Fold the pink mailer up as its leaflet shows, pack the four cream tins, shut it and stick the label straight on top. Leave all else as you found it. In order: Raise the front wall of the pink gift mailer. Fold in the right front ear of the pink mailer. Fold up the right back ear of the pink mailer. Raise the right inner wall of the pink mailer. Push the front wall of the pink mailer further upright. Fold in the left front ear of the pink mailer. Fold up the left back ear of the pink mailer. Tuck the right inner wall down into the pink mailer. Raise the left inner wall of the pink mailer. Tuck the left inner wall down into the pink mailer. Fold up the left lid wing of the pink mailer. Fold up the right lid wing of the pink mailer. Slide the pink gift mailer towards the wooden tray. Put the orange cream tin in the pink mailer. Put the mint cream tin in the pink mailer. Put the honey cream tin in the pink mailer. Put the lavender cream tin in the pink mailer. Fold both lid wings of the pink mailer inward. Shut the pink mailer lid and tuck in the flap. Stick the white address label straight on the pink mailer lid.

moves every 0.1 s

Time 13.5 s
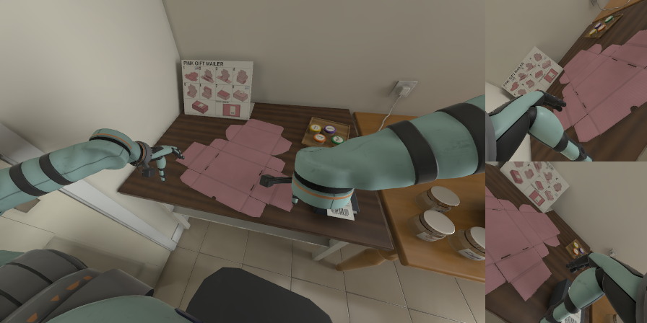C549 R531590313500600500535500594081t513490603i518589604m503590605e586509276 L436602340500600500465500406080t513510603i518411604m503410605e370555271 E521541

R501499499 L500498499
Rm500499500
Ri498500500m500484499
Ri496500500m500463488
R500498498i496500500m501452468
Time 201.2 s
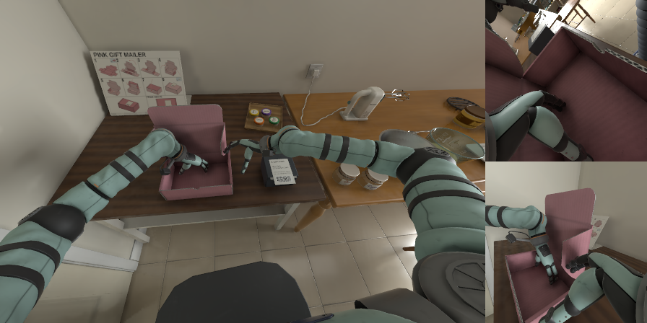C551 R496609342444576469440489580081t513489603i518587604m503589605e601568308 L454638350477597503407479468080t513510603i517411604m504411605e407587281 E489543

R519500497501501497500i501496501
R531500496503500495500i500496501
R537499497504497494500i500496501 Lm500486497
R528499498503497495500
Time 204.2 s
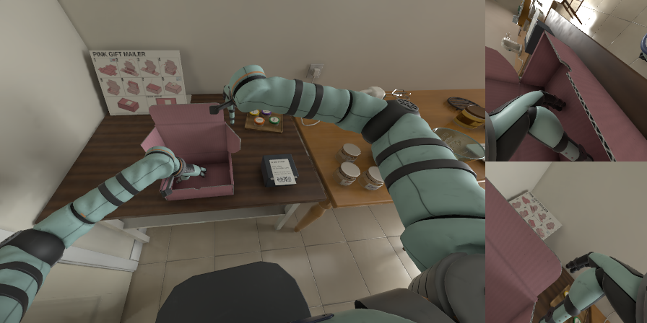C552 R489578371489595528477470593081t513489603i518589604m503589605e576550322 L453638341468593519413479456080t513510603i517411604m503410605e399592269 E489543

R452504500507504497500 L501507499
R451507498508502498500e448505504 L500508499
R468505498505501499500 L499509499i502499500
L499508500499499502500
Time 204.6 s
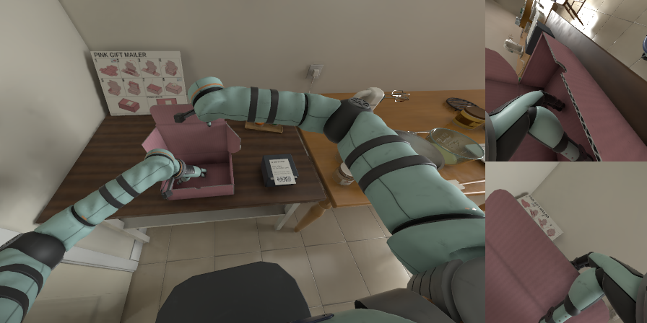C551 R473579371493593536480463591081t513489603i518589604m503589605e556551325 L454639341471593520412482456080t513510603i515411604m503410605e399594269 E489543

hold
Li504500500
hold
R500500501 Li505498499
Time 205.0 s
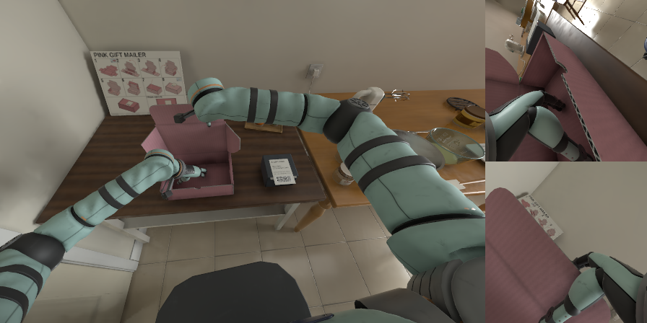C551 R473580371492593536480463591081t513489603i518589604m503589605e556552325 L454639341471593521412482456080t513510603i515412604m503410605e399594269 E489543

hold
Li505498499
Li506499500
Li506501500
Li506502501
R501500500 Li506504501
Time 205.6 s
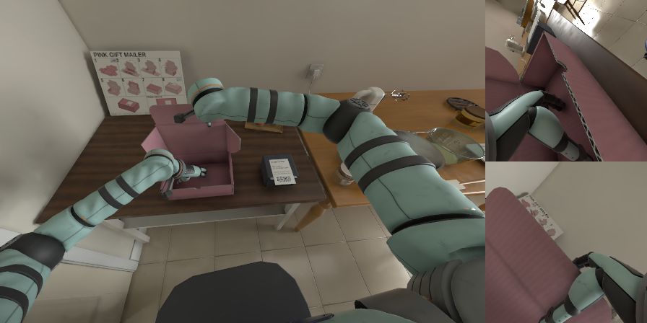C551 R473580371492593536480463591081t513489603i518589604m503589605e556552325 L454638341471593521412483455080t513510603i517412603m503410605e399594269 E489543

R502505501501500501500 Li505506502
R503511501503500501500 Li505508503
R503511494508500502500 Li505510503
R502506485514500503500 Li505511503
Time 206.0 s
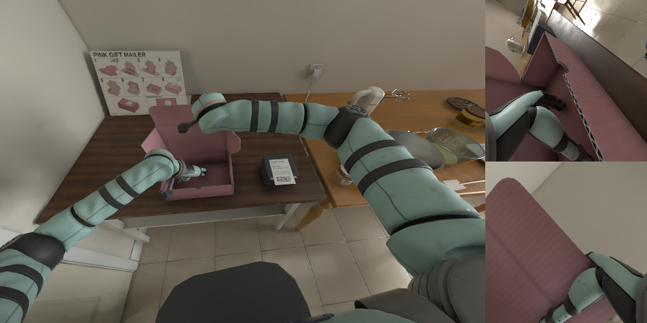C551 R474583370490589545481454587081t513489603i518589604m503589605e557555324 L454638341471593521412483455080t513510603i517414605m503410605e399594269 E489543

R502504479517500504500 Li505511503
R502506476518500504500 L498508499i505512503
R502511478518501504500e501522496
R502515482518501504500 Li505512502
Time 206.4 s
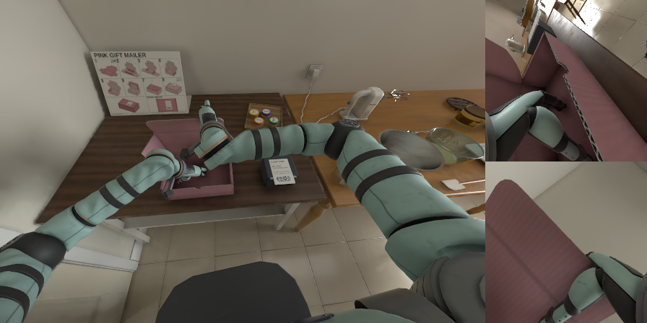C551 R474583361485573566485432572081t513489603i518589604m503589605e559563324 L454638342471593521412483455080t513511603i517414605m503410605e399594270 E489543

R501520487518500504500
R500523493519500504500 Li506512502
R500520497520500504500
R500516499519500504500e494515494
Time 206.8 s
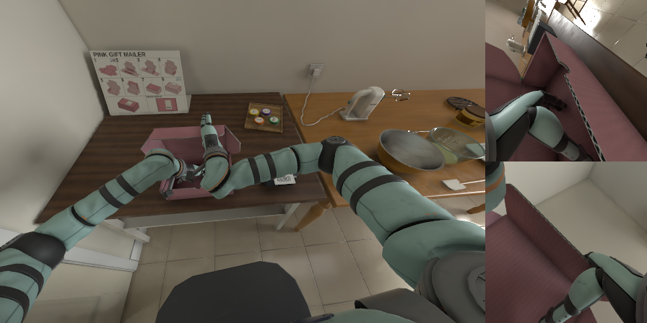C552 R474591357482552583489415551081t513489603i518589604m503589605e558573320 L454638342471593521412483455080t513511603i518415605m503410605e399594269 E489543

R499513502518500504500e493511495
R499510505517500504500e492510495
R499508507515500503500
R499504507513500502500
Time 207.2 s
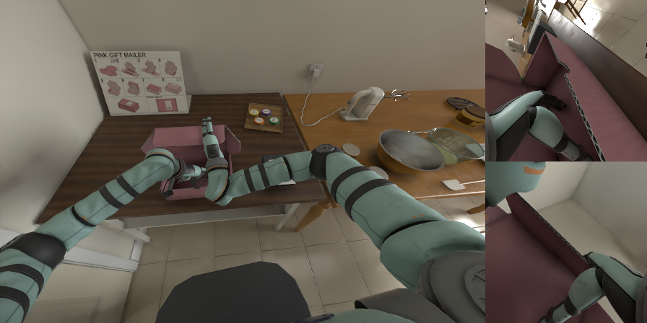C551 R474594359480531593494405530081t513489603i518589604m503589605e555578318 L454638342471593521412483455080t513511603i518415605m503410605e399594269 E489543

R500494506503500500500
R500483506490500498500
R499474507484500497500e508474510
R500470507483500496500e508470511
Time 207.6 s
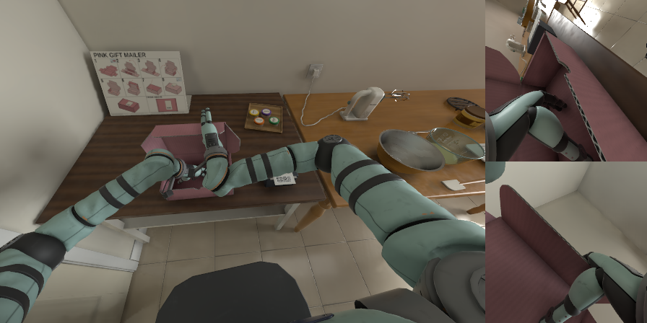C551 R474587362481545587491411544081t513489603i518589604m503589605e556572320 L454638342471593521412483455080t513511603i518415605m503410605e399594269 E489543

R508472503484500496500e514475508
R518476497486500497500e522481505
R526484493486499498500e529485501
R530493491486498498500e534486499
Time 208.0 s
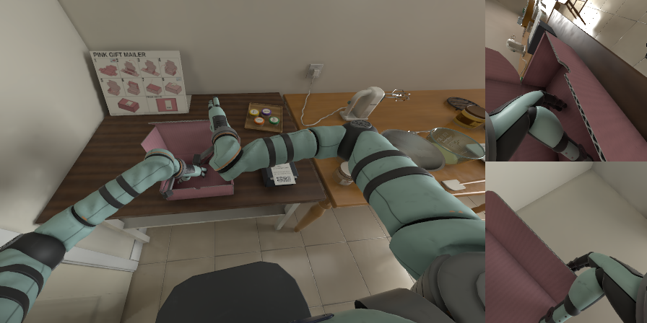C551 R483579360482564575486423563081t513489603i518589604m503589605e566563322 L454638342471593521412483455080t513511603i518415605m503410605e399594269 E489543

R535498489486496498500
R538500488485494498500
R542501487485492498500
R545502485485491499500e558471477
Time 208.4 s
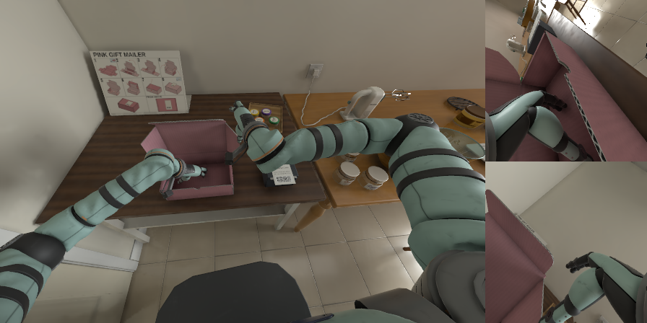C552 R500580353477579557477439576081t513489603i518589604m503589605e587555318 L454638342471593521412483455080t513511603i518415605m503410605e398594268 E489543

R532502489489494499500e540477481
R512500496e515490492
R500500500e501497500
Re499500501
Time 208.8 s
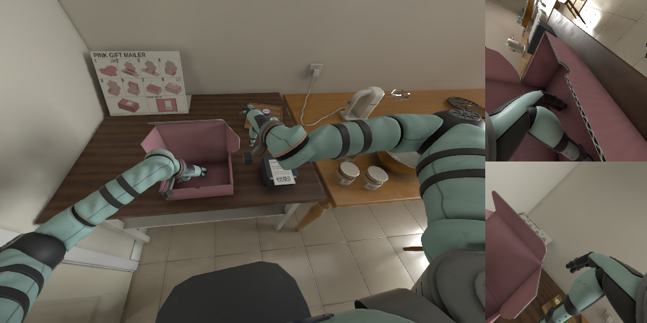C552 R506580351476583550474444579081t513489603i518589604m503589605e597549313 L454638342471593521412483455080t513511603i518415605m503410605e398594269 E489543

hold
hold
hold
hold
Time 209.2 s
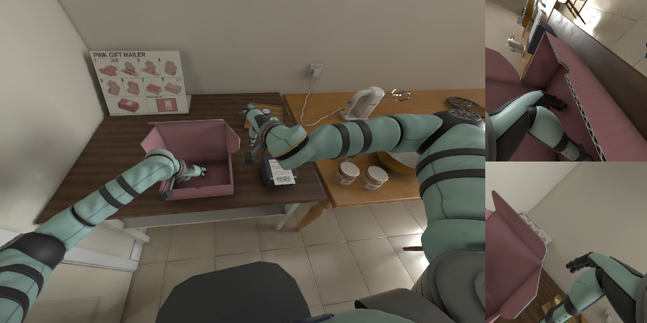C551 R506580351476583550474445579081t513489603i518589604m503589605e597549314 L454638342471593521412483455080t513511603i518415605m503410605e398594269 E489543

R498499500
hold
hold
L498506506499500502500
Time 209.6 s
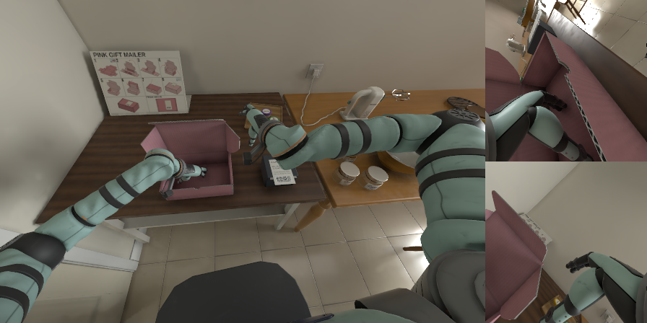C551 R505580351476583550474445579081t513489603i518589604m503589605e597549314 L454638342471594521412483455080t513511603i519416605m503410605e398594269 E489543

L498503514500500501500
L496503521
L495504525
L495504526i498503501
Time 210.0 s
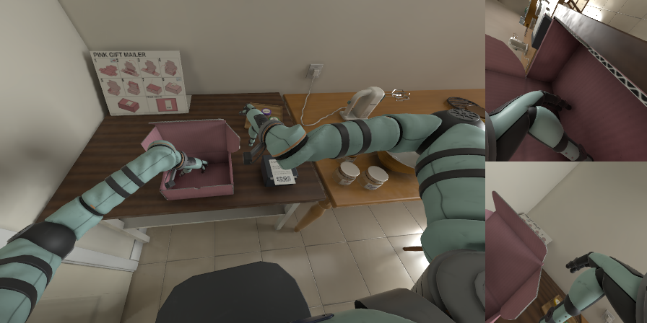C551 R505580351476583550474444579081t513489603i518589604m503589605e597549314 L454638351472594521412484455079t513511603i523427607m503410605e402592273 E489543

L495504527500499502500
L495504528i497498500
L494504529i497495499
L495504527i497492499
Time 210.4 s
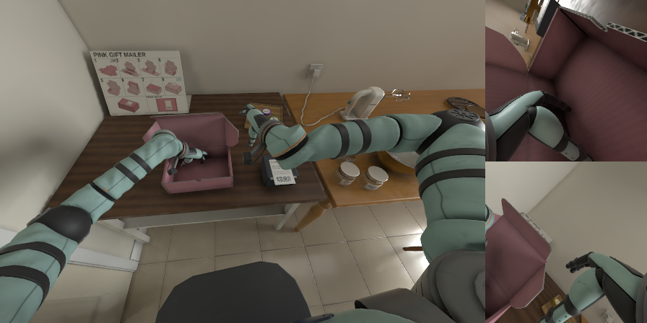C551 R505580351476583550474445579081t513489603i518589604m503589605e597549314 L452638363472594521412484455078t513510603i520428607m504411605e408589280 E489543

L496503524i497492499
R500499499 L496503521i497492499
L496503517i497493499
L497503509i498494499m499500501
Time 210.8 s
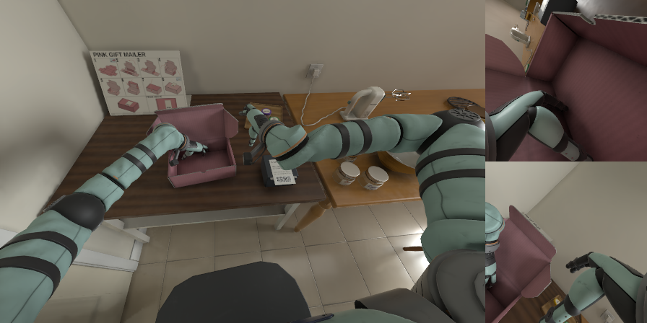C552 R506580351476583550474445579081t513489603i518589604m503589605e597549313 L451638371472594521412484455080t513510603i516422607m503410605e415586286 E489543

L498502503i499495499
Li500496499
Li500497499
Li501497499m500500499
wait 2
Li502498500
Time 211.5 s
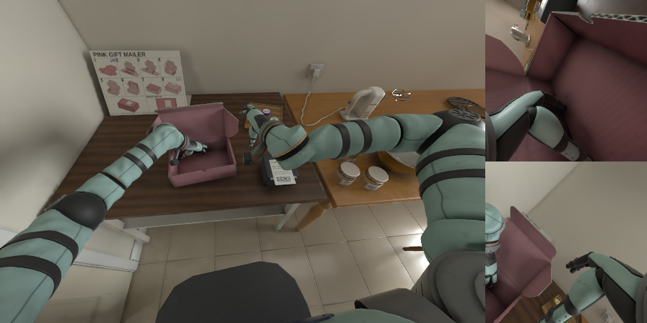C552 R506580351476583550474445579081t513489603i518589604m503589605e597549313 L451638371471593522412484454080t513510603i516419605m504411605e416586286 E489543

Li502499500
Li502500500
Li503500500
Li503501501m500500501
Li503502501
Lm499499501
Lm499499500
hold
Li503501500
hold
Lm498498499
Li504502501
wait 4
Lm497498500
hold
Li505502500
Li504501500
hold
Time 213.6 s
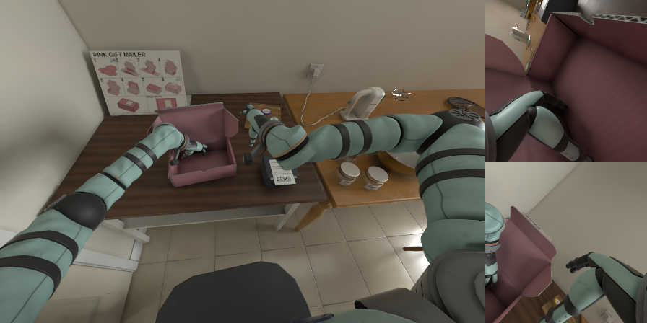C552 R506580351476583550474445579081t513489603i518589604m503589605e597549313 L451638372472593522412484454080t513510603i518420606m504410605e416586286 E489543

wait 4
Lm497498499
hold
hold
Li502501501
hold
hold
Li502501500m498498500
Li502500499
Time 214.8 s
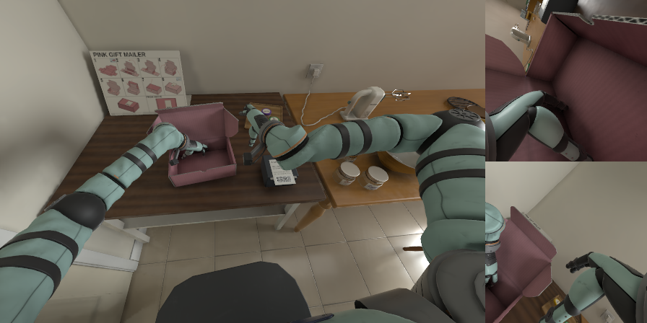C552 R506580351476583550474445579081t513489603i518589604m503589605e597549313 L451638372472593522412484455080t513510603i518421607m503410605e416586286 E489543

Li502499499
hold
Li502499500
Li502500500
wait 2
Li502501501
Li501502501
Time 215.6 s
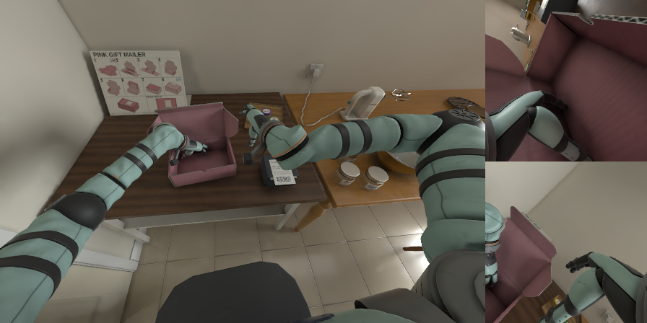C552 R506580351476583550474445579081t513489603i518589604m503589605e597549313 L451638372472593522412484455080t513510603i518420606m503410605e416586286 E489543

Lm499499500
hold
Li501501500
Lm499499500
hold
Li501500500
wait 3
Li501501500
hold
Lm500499500
hold
Li501502501
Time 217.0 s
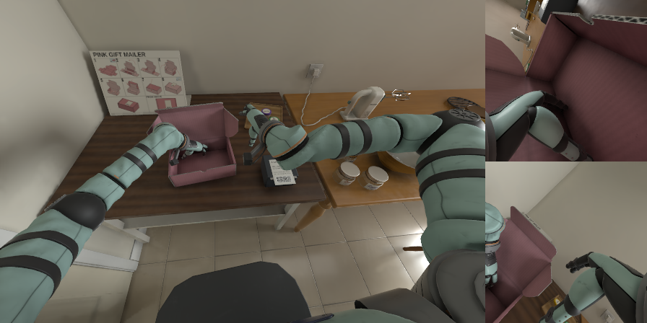C552 R506580351476583550474445579081t513489603i518589604m503589605e597549313 L451638371472593522412484455080t513510603i518420606m503410605e416586286 E489543

R501501501499499499500 L500500496499499502500
R509509508496496495500 L504493483498496503500
R518517516493493491500 L507484469497492504500m500501500
R522521518491492489500 L506476465497492503500i500494499
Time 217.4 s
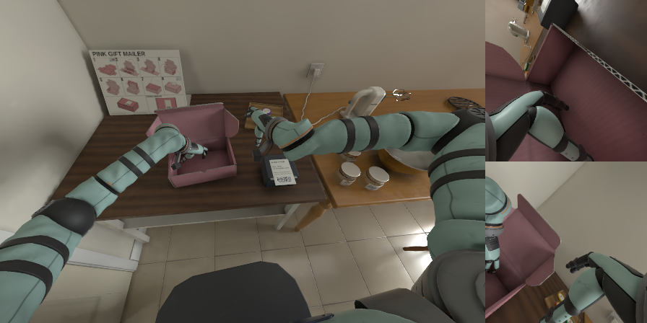C552 R511586355481589542463454581081t513489603i518589604m503589605e601546310 L453634362466593517417480448080t513510603i518422607m503410605e411586283 E489543

R524522519491491488500 L504472467498494501500i499490498
R524523521491491487500 L500468472498495497500i499490498
R524524522492491487500e502488498 L495465476498496493500
R523525523492490487500 L490466475499497492500
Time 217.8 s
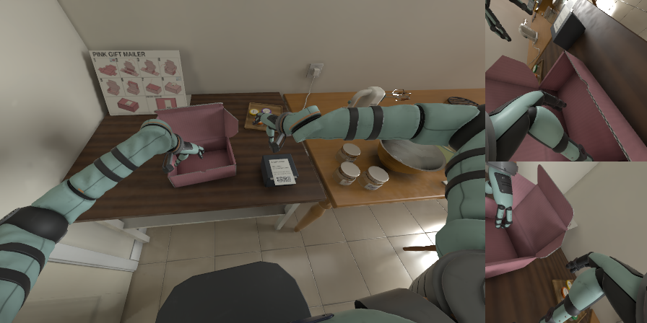C552 R522598365494596528444474579081t513489603i518589604m503589605e604541307 L453620351471595514419484443080t513510603i518413605m503410605e401584278 E489543

R523525523492490487500 L488470471500497492500
R522524522492491487500 L490480464500497493500
R521521520493491487500 L493490458500497495500
R517516516495493489500 L494494454500497496500e478504468
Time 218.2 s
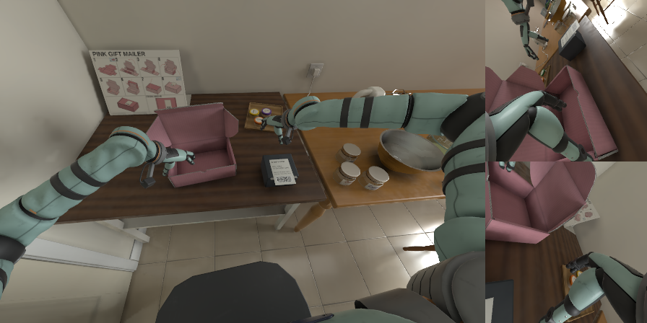C552 R532609374509598517431494572081t513489603i518589604m503589605e601538310 L449613334479597514421492439080t513510603i517413605m503410605e389582267 E489543

R511511512497495492500 L494495452500497496500
R505505505498497495500 L494495451501497496500
L495495453501497496500
L496496460500498496500
